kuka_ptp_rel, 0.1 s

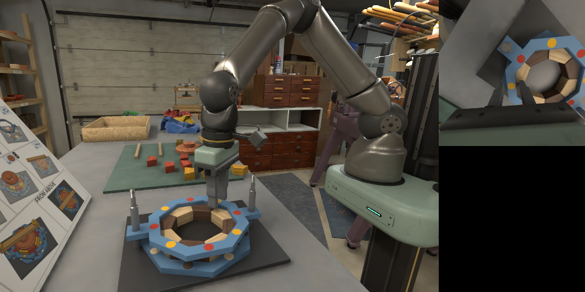R joints 25 38 46 105 -34 51 -101, 537 81 52, 0 0 -100, 67 75 0, 32. Torso joints 520. Base. Camera 646 517 293, -24 -93 -27, -97 24 1

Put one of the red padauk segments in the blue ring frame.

PTP_REL {A1 1.49, A2 -0.80, A3 0.08, A4 -0.41, A5 1.04, A6 0.76, A7 -0.24}
GRIP(42.3)
